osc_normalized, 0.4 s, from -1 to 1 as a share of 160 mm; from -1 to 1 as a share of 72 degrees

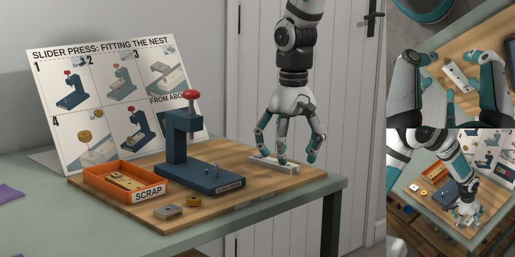R 464 -233 58, 0 0 -100, 95 -32 0, 87, tips 0 -52 147, 49 -16 146, 30 41 146, -31 42 147, -49 -16 147. Base. Camera 120 996 475, 41 -87 -28, -91 -42 -1

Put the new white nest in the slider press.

[0.002, -0.004, -0.154, 0.000, 0.000, 0.000, -0.10, 0.000, 0.000, 0.000, 0.000, 0.000, 0.000, 0.000, 0.000, 0.000, 0.000, 0.000, 0.000, 0.000, 0.000, 0.000, 0.000, 0.000, 0.000]
